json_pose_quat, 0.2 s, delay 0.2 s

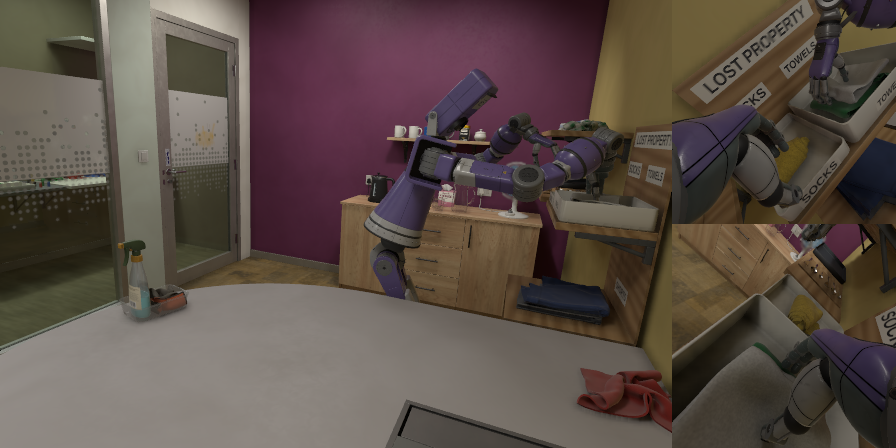R 593 -148 419, 10 -11 -99, 20 98 -9, 77, tips 15 1 124, 21 92 126, 4 93 125, -13 93 122. L 499 118 513, 15 -10 -98, -82 54 -18, 47, tips 15 -16 124, 21 -78 125, 4 -78 125, -12 -78 121. Base. Camera -28 -1705 617, -18 96 -22, 98 19 4
{"right": {"position": [0.593, -0.148, 0.419], "rotation": [0.057, 0.099, 0.992, -0.050], "gripper": 0.077, "thumb": [0.015, 0.001, 0.124], "index": [0.021, 0.092, 0.126], "middle": [0.004, 0.093, 0.125], "ring": [-0.013, 0.093, 0.122]}, "left": {"position": [0.499, 0.118, 0.513], "rotation": [0.043, -0.473, 0.876, -0.081], "gripper": 0.047, "thumb": [0.015, -0.016, 0.124], "index": [0.021, -0.078, 0.125], "middle": [0.004, -0.078, 0.125], "ring": [-0.012, -0.078, 0.121]}, "base": [0.000, 0.000, 0.000]}

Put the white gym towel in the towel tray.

{"right": {"position": [0.592, -0.150, 0.416], "rotation": [0.056, 0.098, 0.992, -0.062], "gripper": 0.059, "thumb": [0.016, 0.017, 0.124], "index": [0.021, 0.084, 0.126], "middle": [0.004, 0.086, 0.125], "ring": [-0.013, 0.085, 0.122]}, "left": {"ring": [-0.013, -0.079, 0.121]}}
